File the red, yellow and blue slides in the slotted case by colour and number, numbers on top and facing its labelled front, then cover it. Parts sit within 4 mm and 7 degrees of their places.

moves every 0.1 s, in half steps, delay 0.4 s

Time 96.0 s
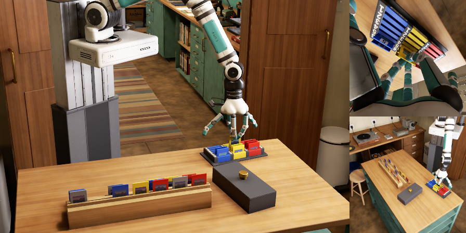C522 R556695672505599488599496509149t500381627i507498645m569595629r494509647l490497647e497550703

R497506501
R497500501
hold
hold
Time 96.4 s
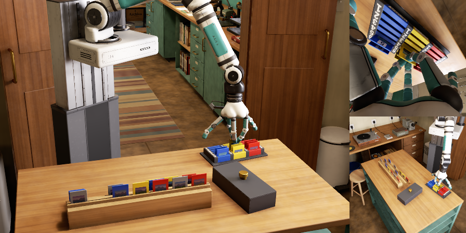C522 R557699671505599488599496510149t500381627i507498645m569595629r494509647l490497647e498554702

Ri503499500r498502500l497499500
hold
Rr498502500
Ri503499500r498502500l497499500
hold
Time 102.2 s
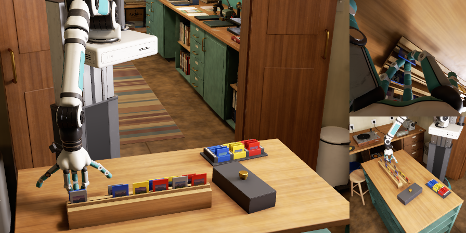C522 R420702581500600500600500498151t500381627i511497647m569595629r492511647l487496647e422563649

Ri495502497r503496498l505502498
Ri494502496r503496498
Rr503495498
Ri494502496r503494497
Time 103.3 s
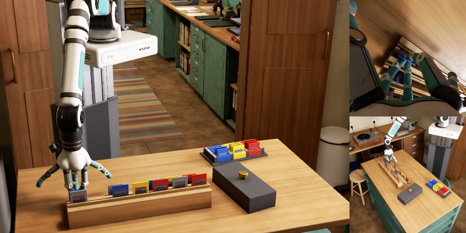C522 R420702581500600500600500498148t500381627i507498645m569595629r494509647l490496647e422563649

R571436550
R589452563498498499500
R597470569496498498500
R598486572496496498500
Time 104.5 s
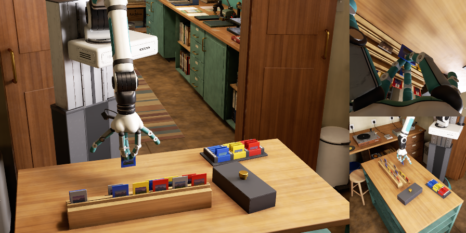C522 R463684610501600495600499501148t500381627i506498645m569595629r494508647l490496647e445536667

R597498569497498496500
R597498569497496496500
R597498569
R597498569498498499500
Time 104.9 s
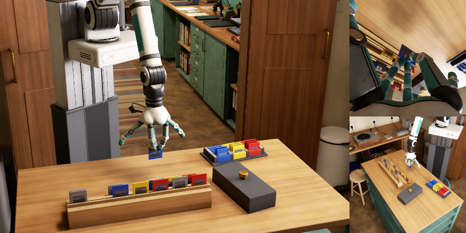C522 R485684626502600493600498504148t500381627i506498645m569595629r494508647l490496647e458533675

R597498569496496498500
R597500569496496498500
R596504567
R589514563499498497500
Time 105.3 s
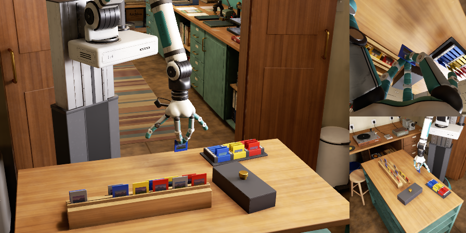C522 R510684644504599491600497506148t500381627i506498645m569595629r494508647l490496647e473533687

R576526554497498496500
R545536534499498497500
R519538516
R503526504
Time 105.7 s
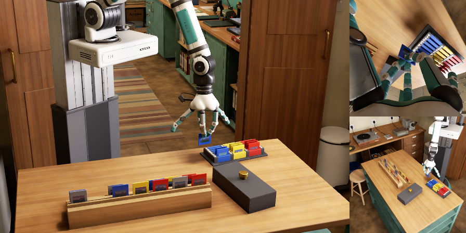C522 R532685659504599488600497508148t500381627i506498645m569595629r494508647l490496647e484537697

R497514501
R498504499
hold
hold
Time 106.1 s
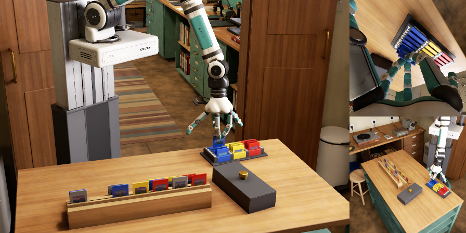C522 R541692666505599487600496509148t500381627i506498645m569595629r494508647l490496647e490543698

hold
hold
hold
R494498499
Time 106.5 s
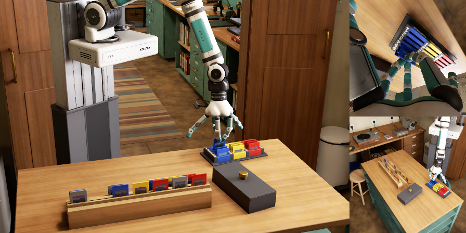C522 R541694666506599487599496509148t500381627i506498645m569595629r494508647l490496647e491545698

hold
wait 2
R499500497497498501500
R501504494496498500500
R500506496
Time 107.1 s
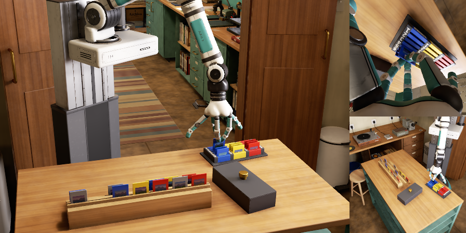C522 R541694665506599488599496509148t500381627i506498645m569595629r494508647l490496647e491544698

R498504499
R497506501
R497512501
R497514501
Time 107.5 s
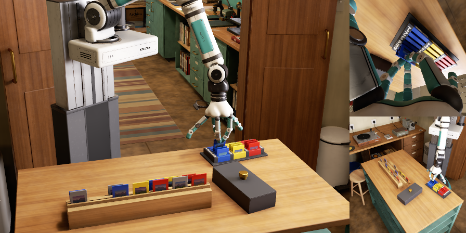C522 R541695665505599486599496510148t500381627i506498645m569595629r494508647l490496647e491545698

R497512501
R497506501
hold
R498498499
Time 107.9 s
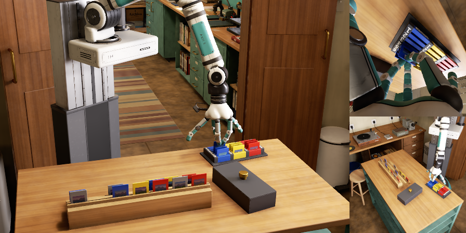C522 R541697665505599486599496510148t500381627i506498645m569595629r494508647l490496647e492547697

hold
Ri503499500r498502500l497499500
hold
Rr498502500
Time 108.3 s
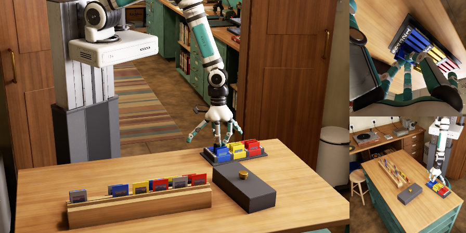C522 R541699665506599486599496510148t500381627i506498645m569595629r494508647l490496647e493548697

Ri503499500r498502500l497499500
Ri503499501r499502500
Ri504499501
Ri504499501
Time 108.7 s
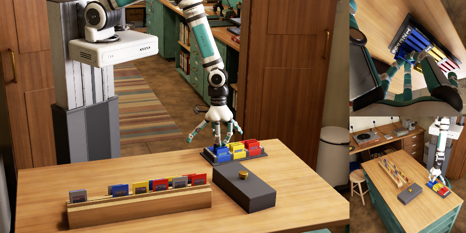C522 R541699665506599486599496510150t500381627i509497644m569595629r492510647l487495647e493548697

hold
hold
hold
R496492500
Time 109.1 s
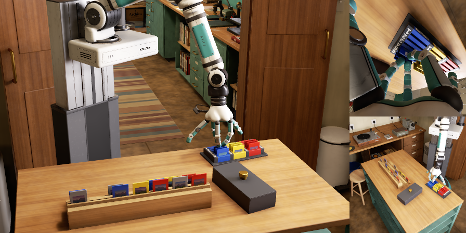C522 R541699665506599486599496510151t500381627i512496645m569595629r491512647l486494647e493548697

R495482497
R488462483i500500501
R475444465502502501500i499500501l500501500
R458432436504504502500r499501500
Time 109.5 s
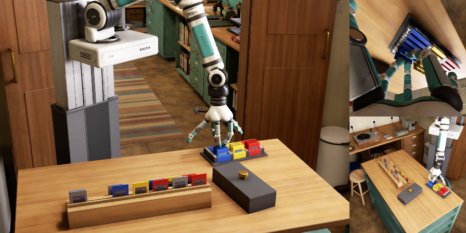C522 R541699665506599486599496510151t500381627i514495646m569595629r491512647l485494647e493548697

R444432411504504500500
R435446398506504501500
R434462395505504503500
R437480394504504502500
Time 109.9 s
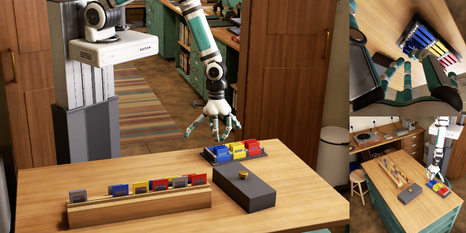C522 R538689659505599486599496509151t500381627i514495647m569595629r491512647l485495647e488543696

R437492394504504502500
R434498395505504503500
R434498395504504502500
R434498395504504502500
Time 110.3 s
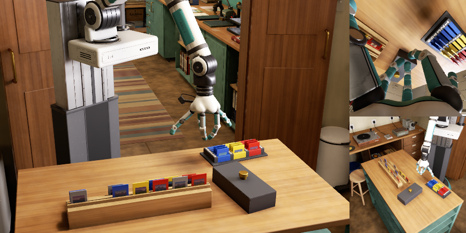C522 R523679633504599491600497506152t500381627i513495647m569595629r490513647l485495647e474537684

R434498395504506502500
R434498395504506502500
R436498396504504502500
R438500397504504502500
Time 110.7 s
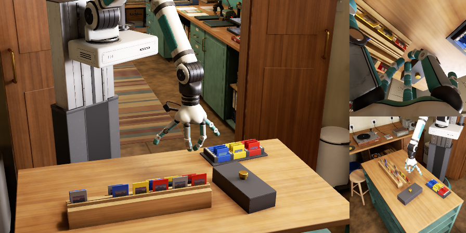C522 R511679613502600494600498503152t500381627i513495647m569595629r490513647l485495647e469541675

R440502402504504502500
R452512426502504501500
R468524452
R485532477499500502500
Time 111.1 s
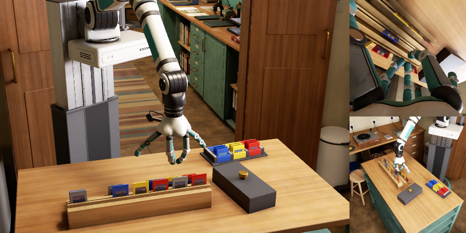C522 R497679589501600498600499500152t500381627i513495647m569595629r490513647l485495647e461551663

R496534494
R501524503
R500512504
R499502502
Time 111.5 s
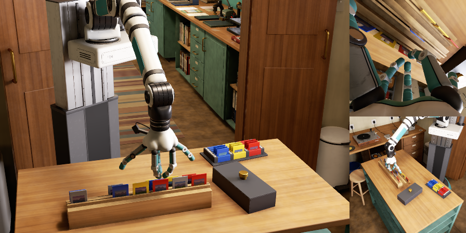C522 R488683574500600500600500498152t500381627i513495647m569595629r490513647l485495647e455565655

hold
hold
hold
hold
